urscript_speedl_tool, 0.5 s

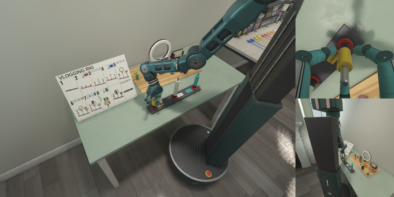R 42 778 643, 0 100 0, -66 0 75, 39, tips 0 -28 153, 24 14 152, -24 14 152. Base. Camera 846, 0 76 65, 100 0 0

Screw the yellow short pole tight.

speedl(in_tool([0.001, 0.000, 0.000, -0.01, -0.01, -2.08]), a=5)
rq_move(188)
set_thumb([0.000, 0.000, 0.000])
set_index([0.000, 0.000, 0.000])
set_middle([0.000, 0.000, 0.000])
set_base([0.000, 0.000, 0.000])
